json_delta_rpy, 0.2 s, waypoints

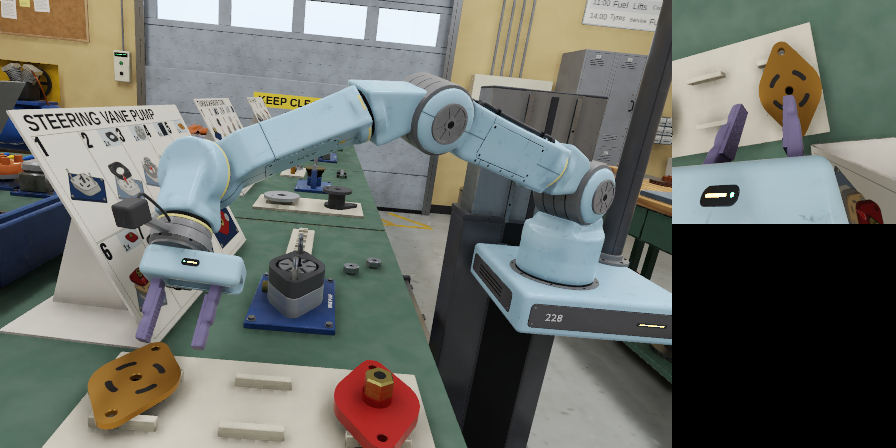R 500 -642 66, 70 -6 -71, -4 -100 4, 44. Camera 906 -478 312, -96 3 -28, 0 100 9

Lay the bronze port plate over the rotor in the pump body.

{"arm": {"position": {"x": 6.1, "y": -2.5, "z": -6.5}, "rotation": {"roll": -0.1, "pitch": -0.7, "yaw": 2.3}}}
